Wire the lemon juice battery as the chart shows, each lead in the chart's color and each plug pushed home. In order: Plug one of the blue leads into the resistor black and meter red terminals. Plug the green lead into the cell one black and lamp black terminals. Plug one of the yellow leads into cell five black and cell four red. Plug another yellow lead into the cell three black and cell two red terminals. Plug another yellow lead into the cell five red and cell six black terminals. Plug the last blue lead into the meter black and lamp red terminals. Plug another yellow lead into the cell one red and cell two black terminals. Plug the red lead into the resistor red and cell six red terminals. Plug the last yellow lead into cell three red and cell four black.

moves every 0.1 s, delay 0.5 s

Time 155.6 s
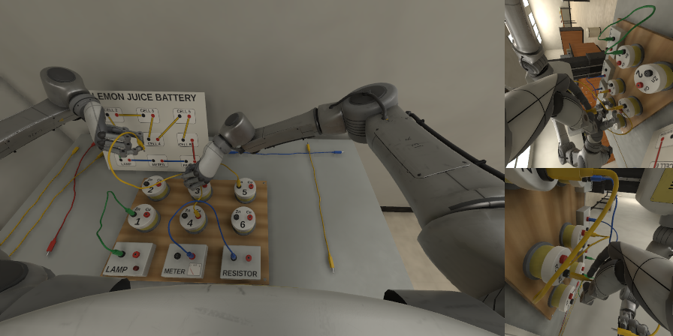C554 R447623332414550502497500400003t517537622i519565623m507547580r489544571e566564335 L421597342583555509489500599000t518460621i519438623m507451568r489453560e356566283

Rt500499500i500498500 Lt497488495
Rt500504499i500496498r500500499 Lt497488495
Rt501508497i501492496m500500497r500500497 Lt496488495
Rt501512496i502489495 Lt496488495
R501501498t501511496i502490495m500500496r500500497 Lt496488495
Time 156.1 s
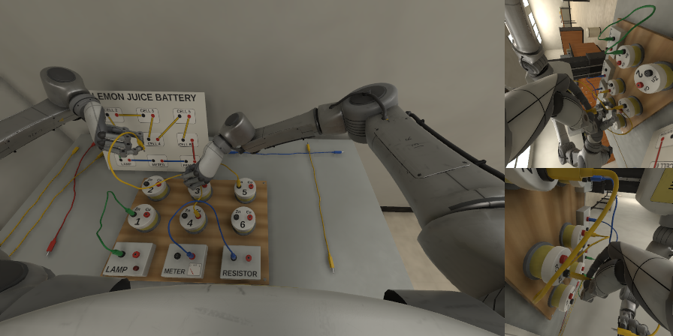C554 R447623332414550502497500400000t518541622i519562624m507547580r489544572e566564334 L421597342583555509489500599000t518460621i519438623m507451568r489453560e356566283

R501504498t501510496m500500497r500500497 Lt496488495
R501506499t501510496m500500497r500500497 Lt496488495
R501508499t501510496m500500497r500500497 Lt496488495
R501510499t501510497m500500497r500501497 Lt496488495
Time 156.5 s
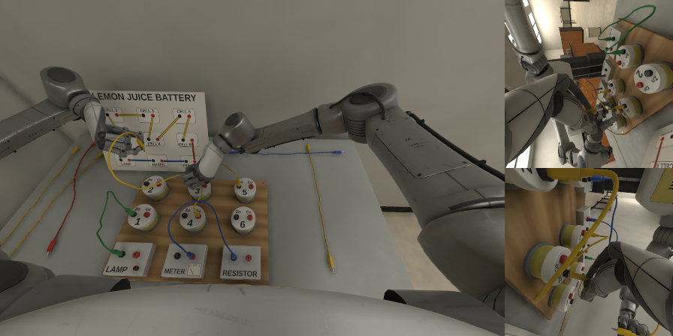C554 R447623332414550502497500400000t518542622i519560624m507547579r489544571e566564335 L420597342583555509489500599000t518460621i519438623m507451568r489453560e356566283

R500511500 Lt496488495
R500512500t501510497m500500497r500501497 Lt496488495
R501513499 Lt496488495i502512494
R500510498t501510496m500500497r500501497 Lt496488495
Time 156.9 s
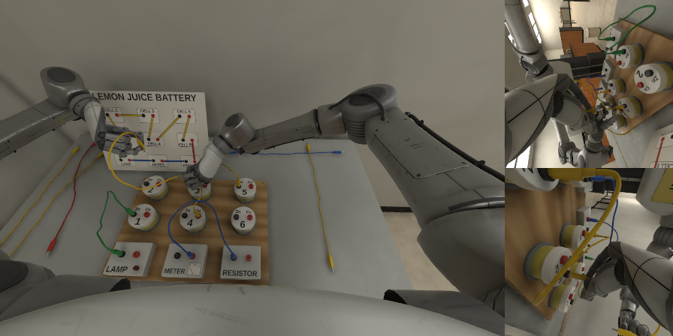C554 R447624332414550502498500400000t518543622i519560623m507548575r489544567e565565335 L420597342583555509489500599000t518460621i519438623m507451568r489453560e356566283

R501509498 Lt496488495
Rt501510497m500501498r500501499 Lt496488495
Lt496488495
Rt501511497r500501500 Lt496488495
